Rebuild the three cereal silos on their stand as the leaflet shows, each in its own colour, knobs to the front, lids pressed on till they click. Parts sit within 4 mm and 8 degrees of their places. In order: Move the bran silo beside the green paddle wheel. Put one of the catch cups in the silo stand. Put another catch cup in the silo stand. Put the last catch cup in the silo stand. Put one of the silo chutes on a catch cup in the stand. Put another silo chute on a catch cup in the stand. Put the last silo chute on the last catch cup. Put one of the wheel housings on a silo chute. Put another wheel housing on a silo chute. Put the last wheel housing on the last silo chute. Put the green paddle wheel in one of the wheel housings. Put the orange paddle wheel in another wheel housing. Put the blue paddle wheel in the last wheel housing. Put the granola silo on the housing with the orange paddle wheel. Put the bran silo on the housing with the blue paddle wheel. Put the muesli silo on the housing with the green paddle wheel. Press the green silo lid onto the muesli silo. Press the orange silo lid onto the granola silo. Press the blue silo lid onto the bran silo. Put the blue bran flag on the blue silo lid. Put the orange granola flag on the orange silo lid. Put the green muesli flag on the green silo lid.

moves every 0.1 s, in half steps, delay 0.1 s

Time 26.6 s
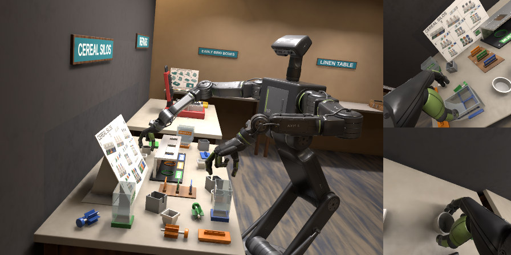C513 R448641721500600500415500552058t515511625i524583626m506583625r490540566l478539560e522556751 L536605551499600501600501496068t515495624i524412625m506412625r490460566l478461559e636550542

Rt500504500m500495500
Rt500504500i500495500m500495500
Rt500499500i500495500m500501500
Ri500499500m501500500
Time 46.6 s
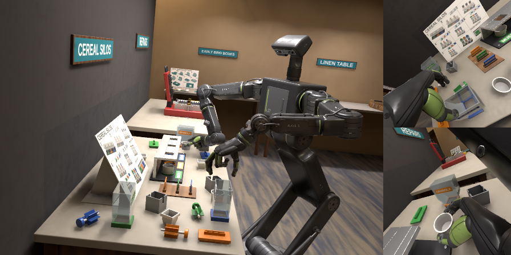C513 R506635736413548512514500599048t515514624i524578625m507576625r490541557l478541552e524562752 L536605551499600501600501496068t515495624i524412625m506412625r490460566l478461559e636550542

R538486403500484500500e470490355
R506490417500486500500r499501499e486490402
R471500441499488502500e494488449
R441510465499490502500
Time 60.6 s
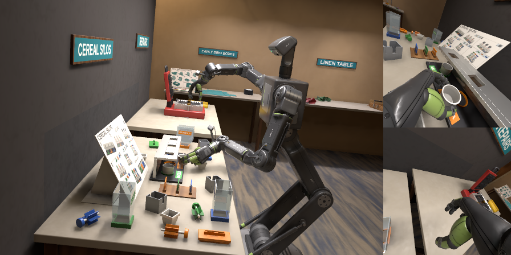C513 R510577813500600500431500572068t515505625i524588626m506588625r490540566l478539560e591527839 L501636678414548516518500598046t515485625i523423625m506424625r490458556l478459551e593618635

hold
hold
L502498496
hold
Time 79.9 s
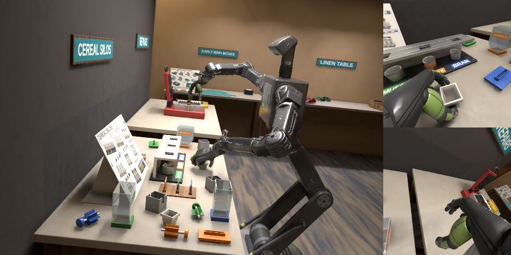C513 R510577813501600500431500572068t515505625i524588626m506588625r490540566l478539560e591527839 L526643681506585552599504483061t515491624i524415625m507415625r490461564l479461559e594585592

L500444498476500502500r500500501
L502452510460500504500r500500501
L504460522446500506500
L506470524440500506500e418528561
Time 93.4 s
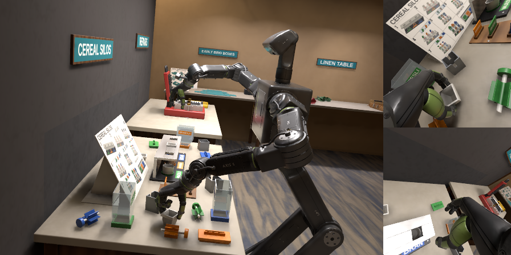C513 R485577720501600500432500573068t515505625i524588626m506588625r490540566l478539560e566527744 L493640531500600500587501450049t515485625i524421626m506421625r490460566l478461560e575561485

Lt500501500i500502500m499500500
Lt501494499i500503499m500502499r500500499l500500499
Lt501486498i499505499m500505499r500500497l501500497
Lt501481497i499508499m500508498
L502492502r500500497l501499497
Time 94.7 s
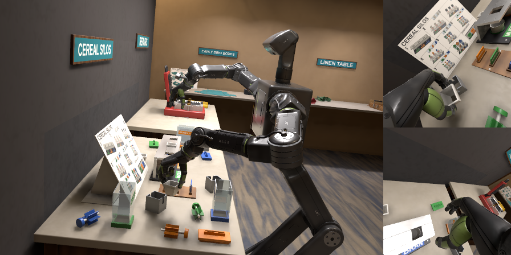C513 R485577720500600500432500573068t515505625i524588626m506588625r490540566l478539560e566527744 L492620549500600500590500456045t515483624i523424626m507424625r490459558l479460553e570563487

L491468626500484500500e402570566
L491476628502484498500
L491478628502484500500r499498499
L493478628500484500500
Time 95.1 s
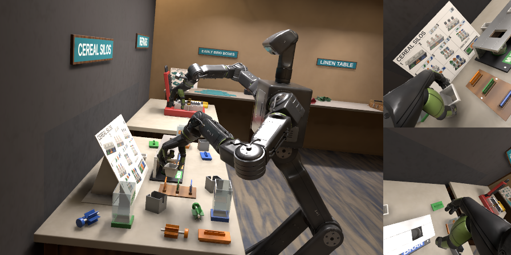C513 R485577720501600500432500573068t515505625i524588626m506588625r490540566l478539560e566527744 L489612579500600500595500469045t515483624i523424626m507424625r490459556l478459551e550578501

L493476628500484500500
L491476626500484498500e415516630
L491478626500486498500e425502634
L493478628500486500500e441496637
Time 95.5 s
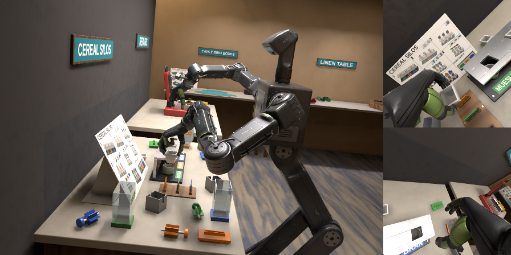C513 R485577720501600500432500573068t515505625i524588626m506588625r490540566l478539560e566527744 L487608604500600500598500479045t515483624i523424626m507424625r490457556l478458551e529586528

L493482628500484500500e451480635
L495490622502486500500e455454617
L495504612502488500500e469454605
L494514588500488502500e488476588
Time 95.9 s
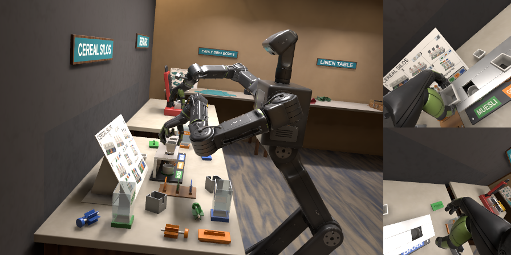C513 R485578720501600500432500573068t515505625i524588626m506588625r490540566l478539560e566527744 L485605635501600500600499492045t515483624i523424626m507424625r490457556l478459551e518581556

L497516558500492502500e502494564
L501514530502496500500
L502506510
hold
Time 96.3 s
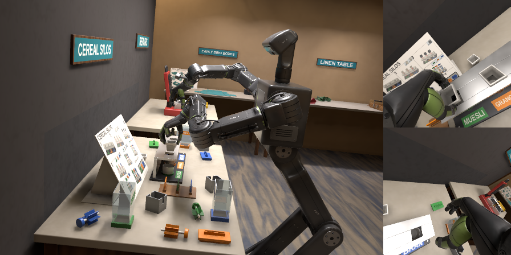C513 R485577720500600500432500573068t515505625i524588626m506588625r490540566l478539560e566527744 L484608647500600499600500497045t515483624i523424626m507424625r490457556l478459551e517578570

hold
hold
hold
hold
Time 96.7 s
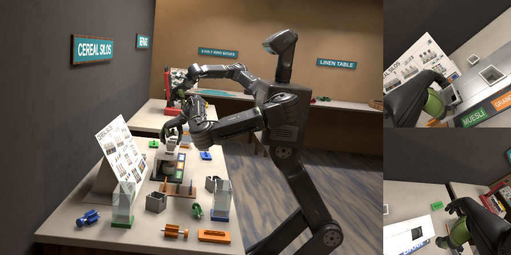C513 R485577720501600500432500573068t515505625i524588626m506588625r490540566l478539560e566527744 L484608647500600500600500497045t515483624i523424626m507424625r490457556l478459551e517578570

L502498496
hold
hold
hold
L498506492498500502500
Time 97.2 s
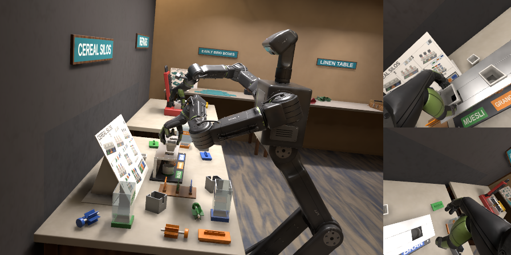C513 R485577720501600500432500573068t515505625i524588626m506588625r490540566l478539560e566527744 L484608646500600500600500497045t515483624i523424626m507424625r490457556l478458551e517578570

L496514488496500504500
L498520490
L500522496
L502528498
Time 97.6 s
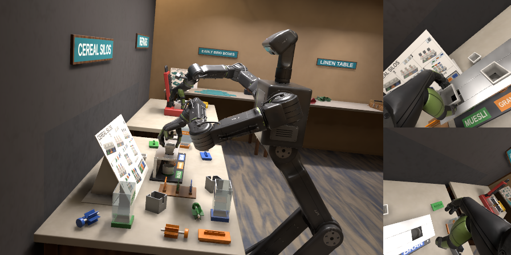C513 R485577720501600500432500573068t515505625i524588626m506588625r490540566l478539560e566527744 L483612645499600498600501497045t515483624i523424626m507424625r490457556l478459551e517579569

L502532498
L502526498
L502516498
L502512494
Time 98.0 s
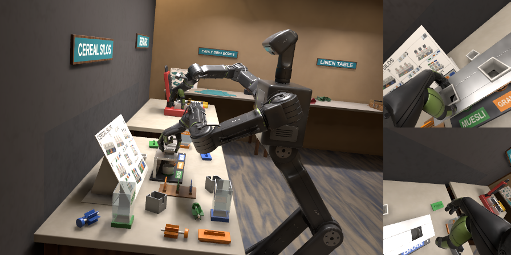C513 R485577720500600500432500573068t515505625i524588626m506588625r490540566l478539560e566527744 L483617645498600498600501497045t515484624i523424626m507424625r490457556l478459551e519582569

hold
hold
hold
L502498498
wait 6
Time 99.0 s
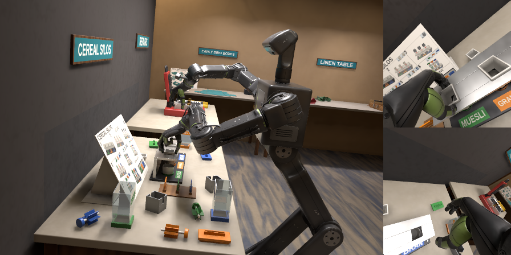C513 R485577720501600500432500573068t515505625i524588626m506588625r490540566l478539560e566527744 L483618645499600498600501497045t515484624i523424626m507424625r490457556l478458551e519583569

hold
R492508488500494500500t500504500i500496500m500496500 Lt500487498i500506499m499506499
R479524477500486500500 L500500496t500496500i500502500m500502500
R463544461500476500500t500501500i499500500m500499500 L502500496t500501500i500499500m500499500
R449562449500466500500t500506500i500498500m500497500r500500499l501501499 Lt500503500i500497500m500497500
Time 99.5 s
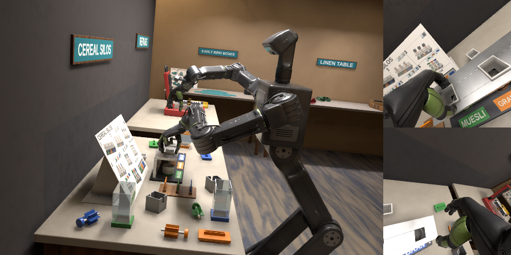C513 R481581717501600500427501568061t515508625i524585626m506584625r490540566l478539560e564527744 L483618645499600498600501497046t515484625i524423626m506423626r490457556l478458551e519583569

R438574440500460502500t500502500i500499500m500499500r500500501l501500500 Lt500505500i500494500m500495500
R434578434500458502500t500505500i500497500m500497500r501500500l500500499 L500498498t500506500i500493500m500494500r500501502l500501501
R432580434500456502500t500499500i500499500m500501500r500500501l500500501 L498488498t500506500m500494500r500502506l501502505
R430580434498456502500m500501500l500501500e431522458 L494476492i500497499r500501505l500501504
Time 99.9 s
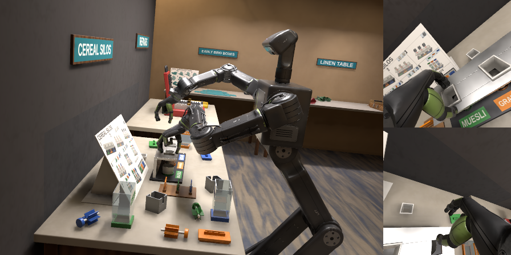C513 R467598704501600500410501544056t515512625i524583626m506583625r490540566l479539559e551529738 L483618645499600498600501497058t515489625i524416626m507417626r490458557l478459552e519583568

R432580434498456502500l501500500e431526452 L491460470t499500500i500501500m500499500r501503504l500501503
R434582436500456502500 L491450440t500499500m500501500r500502504l501502503
R440582439500460502500 L494448406t500498500m500502500r500501503l501501503
R449574447498466502500 L499452380i500501500r500500502
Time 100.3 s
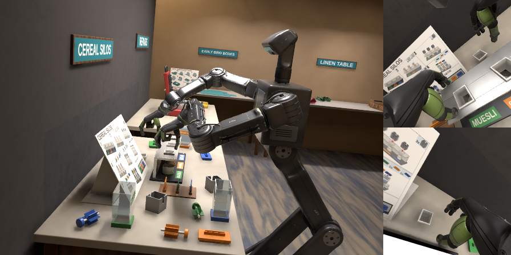C513 R452617690501600500401501512058t515510625i524583626m506584625r490540566l479539560e536535728 L481610636499600498600501497060t515491624i524416626m506415626r490461563l479462557e517580563

R465556463498476504500 L501458368r500499502l500500501e511484382
R479536479500486504500 L503460366502500500500l500500501e523482379
R490516490500494502500 L503460368e533478381
L501460368l500499501e543474385
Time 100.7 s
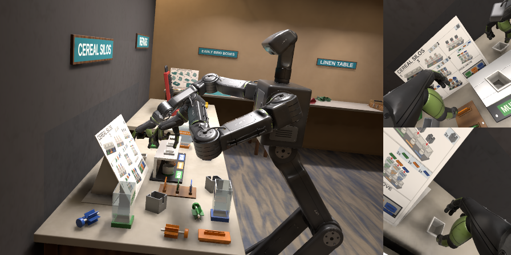C513 R445628683500600500400500496058t515510625i524583626m506584625r490540566l479539560e528543719 L480601608498600500600502497058t515490624i524417626m506417626r490460566l478462559e520577538

L499460366e553470389
R502498500 L501460366e563466394
L501462366l501500500e572464400
L501462366e578460410
